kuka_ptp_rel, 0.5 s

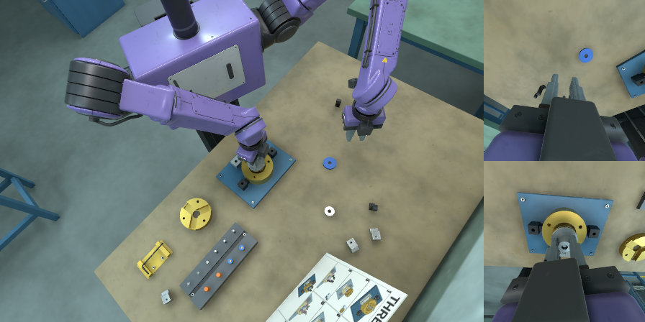R joints 141 -4 52 120 -33 -47 59, 308 25 99, -1 -1 -100, 60 -80 0, 23. L joints 162 50 7 126 -46 -68 30, 400 311 134, 0 1 -100, -45 -89 -1, 25. Torso joints 785. Base. Camera 678 -68 898, -44 6 -90, 43 89 -15

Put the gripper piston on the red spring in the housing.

R: PTP_REL {A1 -2.02, A2 -3.59, A3 -2.57, A4 -0.61, A5 -2.92, A6 4.85, A7 0.04}
R: GRIP(15.3)
